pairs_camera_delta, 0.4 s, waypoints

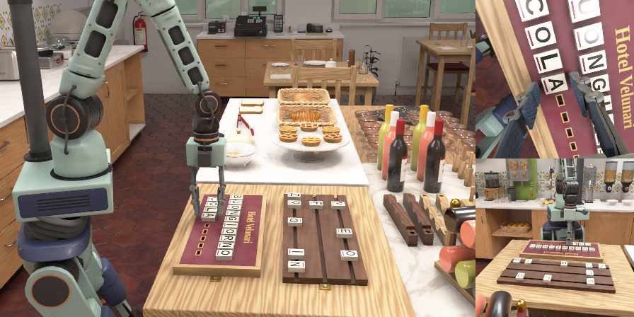R -76 126 1420, 1 95 32, 100 1 -8, 47. Base. Camera 629, -1 -95 -33

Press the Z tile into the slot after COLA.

position x=+27 y=-30 z=+6 rotation rx=+0.0 ry=-0.1 rz=+0.0 | base forward=+0 left=+0 turn_left=+0.0
